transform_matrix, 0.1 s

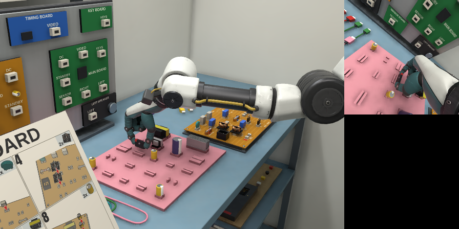R 657 -217 47, -1 1 -100, 94 -34 -1, 14, tips 15 26 124, 15 66 125, 7 44 67, -10 40 59, -21 40 54. Base. Camera 420 589 489, 17 -90 -40, -98 -20 3
matrix: 0.343 0.939 -0.006 0.657 0.939 -0.343 0.008 -0.217 0.005 -0.008 -1.000 0.047; gripper: 0.014; thumb: 0.015 0.026 0.124; index: 0.015 0.066 0.125; middle: 0.007 0.044 0.067; ring: -0.010 0.040 0.059; little: -0.021 0.040 0.054
base: 0.000 0.000 0.000

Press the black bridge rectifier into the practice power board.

matrix: 0.226 0.974 -0.008 0.636 0.974 -0.226 0.008 -0.230 0.006 -0.009 -1.000 0.071; gripper: 0.000; thumb: 0.016 0.039 0.121; index: 0.016 0.055 0.122; middle: 0.007 0.044 0.065; ring: -0.010 0.041 0.057; little: -0.021 0.041 0.052
